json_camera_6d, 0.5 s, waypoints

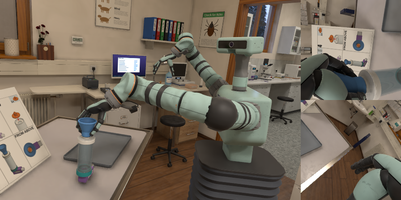R 72 -141 1212, -9 97 24, -99 -10 6, 81, tips 13 -10 103, 18 89 104, 3 90 105. L -202 99 721, -32 89 -31, 90 19 -38, 24, tips 14 -20 104, 18 -58 105, 3 -57 105. Base. Camera 471, 9 -97 -24
{"right": {"position": [0.072, -0.141, 1.212], "rotation": [-0.083, 0.231, -0.969, -0.993, -0.105, 0.060], "gripper": 0.081, "thumb": [0.013, -0.010, 0.103], "index": [0.018, 0.089, 0.104], "middle": [0.003, 0.090, 0.105]}, "left": {"position": [-0.202, 0.099, 0.721], "rotation": [0.282, 0.404, 0.870, 0.905, 0.189, -0.382], "gripper": 0.024, "thumb": [0.014, -0.020, 0.104], "index": [0.018, -0.058, 0.105], "middle": [0.003, -0.057, 0.105]}, "base": [0.000, 0.000, 0.000]}

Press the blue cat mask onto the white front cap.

{"right": {"position": [0.072, -0.141, 1.212], "rotation": [-0.082, 0.230, -0.970, -0.993, -0.104, 0.060], "gripper": 0.081, "thumb": [0.013, -0.010, 0.103], "index": [0.018, 0.089, 0.104], "middle": [0.003, 0.090, 0.105]}, "left": {"position": [-0.203, 0.098, 0.722], "rotation": [0.282, 0.405, 0.870, 0.905, 0.189, -0.382], "gripper": 0.009, "thumb": [0.015, -0.037, 0.099], "index": [0.017, -0.045, 0.101], "middle": [0.003, -0.052, 0.103]}, "base": [0.000, 0.000, 0.000]}
